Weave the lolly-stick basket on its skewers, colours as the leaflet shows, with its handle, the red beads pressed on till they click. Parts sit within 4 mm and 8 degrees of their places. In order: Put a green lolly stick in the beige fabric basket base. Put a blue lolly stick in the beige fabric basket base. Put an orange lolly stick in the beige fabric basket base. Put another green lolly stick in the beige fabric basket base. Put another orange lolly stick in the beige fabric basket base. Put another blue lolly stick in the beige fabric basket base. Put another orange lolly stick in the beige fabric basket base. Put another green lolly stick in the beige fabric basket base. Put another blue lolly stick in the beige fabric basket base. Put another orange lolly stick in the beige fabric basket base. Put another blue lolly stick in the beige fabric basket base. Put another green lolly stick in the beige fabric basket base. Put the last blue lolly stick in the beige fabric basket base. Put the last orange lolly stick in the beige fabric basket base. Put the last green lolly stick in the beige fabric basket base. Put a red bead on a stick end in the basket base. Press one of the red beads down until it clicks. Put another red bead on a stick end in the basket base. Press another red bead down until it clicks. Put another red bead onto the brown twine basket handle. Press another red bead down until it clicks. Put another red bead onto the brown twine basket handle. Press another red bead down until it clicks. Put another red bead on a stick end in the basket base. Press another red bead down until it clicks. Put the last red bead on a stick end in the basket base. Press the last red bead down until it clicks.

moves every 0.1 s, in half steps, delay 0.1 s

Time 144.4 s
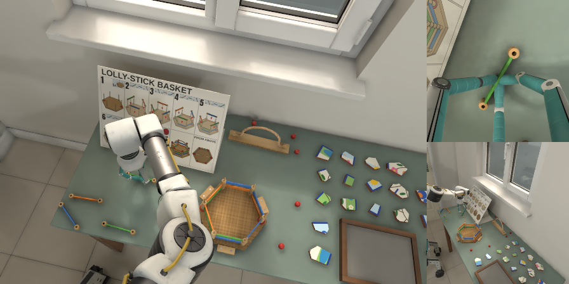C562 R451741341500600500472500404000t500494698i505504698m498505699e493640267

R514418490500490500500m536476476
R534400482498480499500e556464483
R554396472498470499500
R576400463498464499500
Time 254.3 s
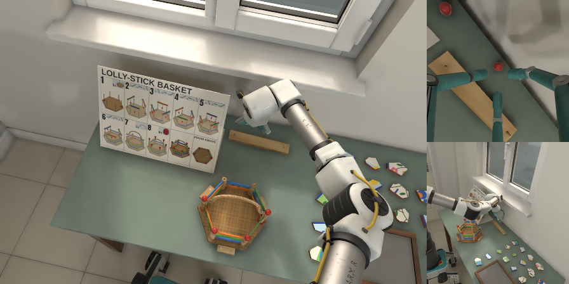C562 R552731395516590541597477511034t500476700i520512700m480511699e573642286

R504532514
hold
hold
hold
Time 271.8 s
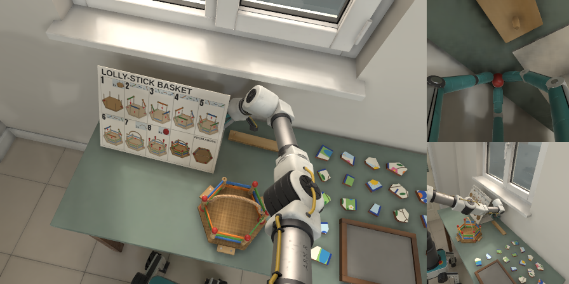C562 R520741406465587536408475471016t500486699i512507700m488507700e549649295

Rt500508497i489493495m510494495
Rt500512496i484491493m515492493
Rt500509497i488493495m512493495
Rt500507498i491494496m510495496
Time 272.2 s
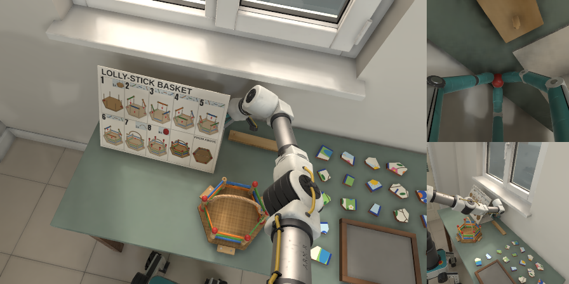C562 R520742406465587536407475471013t500487698i511507699m489506699e549649295

hold
hold
R504486489
R513472479
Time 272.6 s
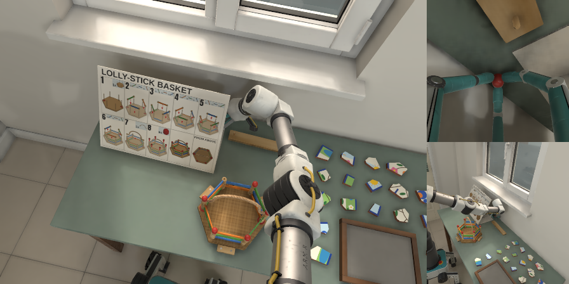C562 R520742406465587536407475471014t500487698i511506699m489507699e550650295

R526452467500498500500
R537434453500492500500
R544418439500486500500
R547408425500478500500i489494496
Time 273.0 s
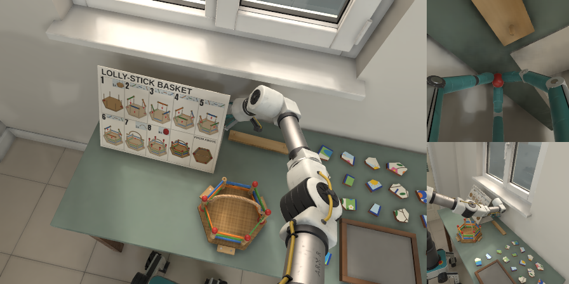C562 R524734401465587536408475470014t500487698i512506699m489507699e565649288

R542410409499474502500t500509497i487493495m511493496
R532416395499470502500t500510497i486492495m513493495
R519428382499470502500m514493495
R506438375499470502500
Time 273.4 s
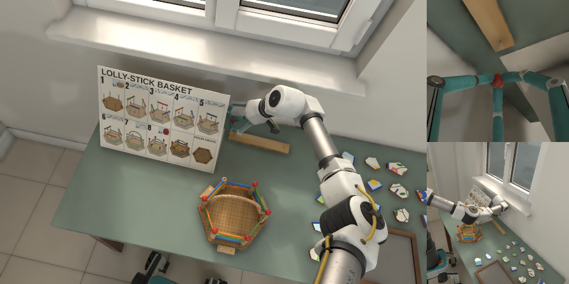C562 R531721386461587531413476457013t500487698i511507699m489506699e583645276

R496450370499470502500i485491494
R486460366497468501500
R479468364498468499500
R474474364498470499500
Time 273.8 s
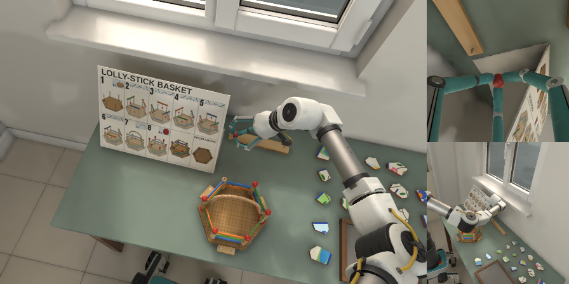C562 R531713365456586524421476444013t500487698i512506699m489506699e594643262

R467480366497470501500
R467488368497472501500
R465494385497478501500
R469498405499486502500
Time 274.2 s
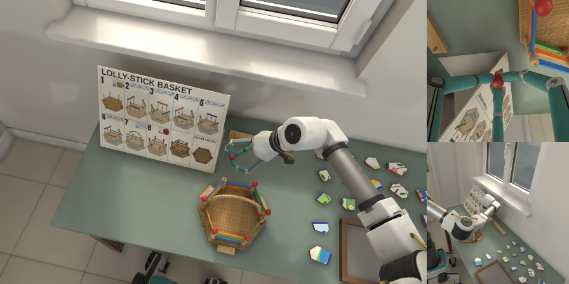C562 R526710343453587517431476432013t500487698i512506699m489506699e601642251

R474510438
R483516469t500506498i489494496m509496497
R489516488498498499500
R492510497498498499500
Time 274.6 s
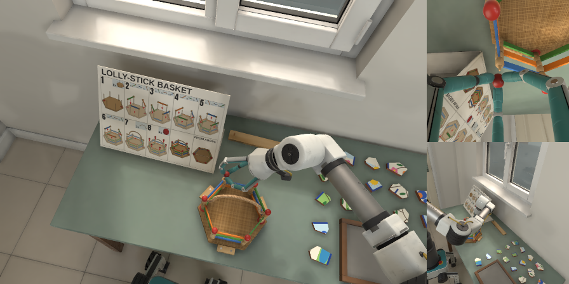C562 R522712333452586515434475429013t500487698i512507699m489506699e602643246

Rm510496497
hold
hold
R498498499
